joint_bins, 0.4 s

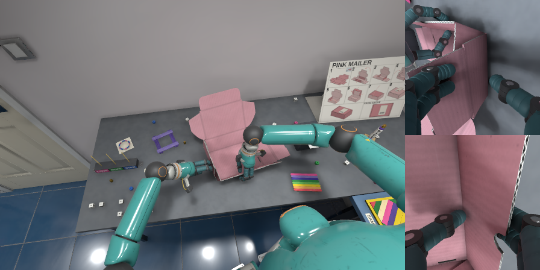R joints 73 28 -66 84 81 -84 -111, 427 1 21, -16 15 -97, -99 2 17, 18, tips 0 -16 144, 12 18 146, -12 18 146. L joints 47 61 -41 96 106 -59 -71, 477 158 90, 9 -72 -69, 18 69 -70, 41, tips 0 29 145, 12 -28 147, -12 -29 146. Torso joints 478. Base. Camera 147 251 848, 54 -16 -83, -36 -93 -5

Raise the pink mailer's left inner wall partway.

128 128 128 128 128 128 128 92 128 127 128 128 128 128 128 128 128 136 121 115 135 118 140 159 92 128 128 128 128 128 128 128 127 128 128 128 128 128
